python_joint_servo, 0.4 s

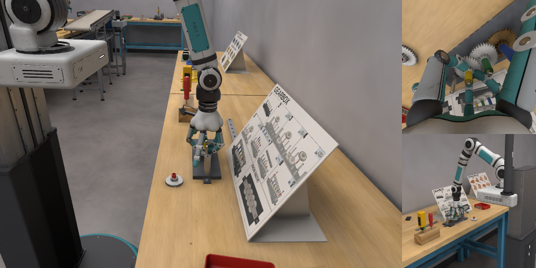R joints -3 50 112 1 18 1, 518 26 906, 0 0 -100, 100 3 0, 16, tips 0 -15 134, 112 -37 129, 9 13 134, -10 14 134, -113 -37 129. Torso joints 866. Base. Camera 481 -791 1372, 2 90 -44, 100 -1 3
arm.servo_j([-0.053, 0.872, 1.955, 0.009, 0.316, 0.018])
arm.gripper.move(0.016)
arm.move_thumb(0.000, -0.015, 0.134)
arm.move_index(0.112, -0.037, 0.129)
arm.move_middle(0.009, 0.013, 0.134)
arm.move_ring(-0.010, 0.014, 0.134)
arm.move_little(-0.113, -0.037, 0.129)
torso.move(0.866)
base.move(0.000, 0.000, 0.000)

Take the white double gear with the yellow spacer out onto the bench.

arm.servo_j([-0.053, 0.833, 1.972, 0.009, 0.338, 0.019])
arm.gripper.move(0.001)
arm.move_thumb(0.000, -0.014, 0.131)
arm.move_index(0.106, -0.035, 0.135)
arm.move_middle(0.008, 0.011, 0.131)
arm.move_ring(-0.008, 0.011, 0.131)
arm.move_little(-0.108, -0.035, 0.134)
